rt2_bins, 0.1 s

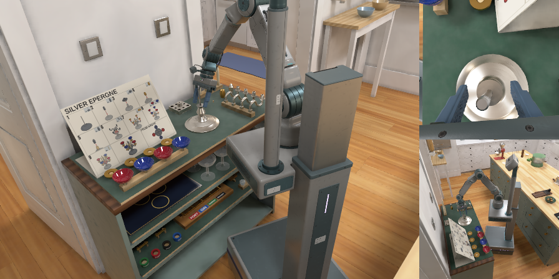R 470 223 130, -19 40 -90, 91 42 -1, 60. Base. Camera -857 610 839, 79 -25 -55, -34 -94 -7

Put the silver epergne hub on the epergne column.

0 129 128 145 128 128 128 116 128 128 128
